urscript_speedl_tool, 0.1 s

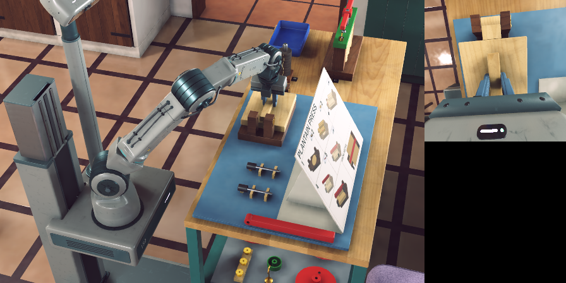R 146 1313 1695, 7 97 23, 95 0 -31, 24. Base. Camera 1398, -2 66 75, 100 4 0

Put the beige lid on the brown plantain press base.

speedl(in_tool([-0.001, -0.001, 0.019, 0.05, -0.09, 0.01]), a=5)
rq_move(254)
set_base([0.000, 0.000, 0.00])
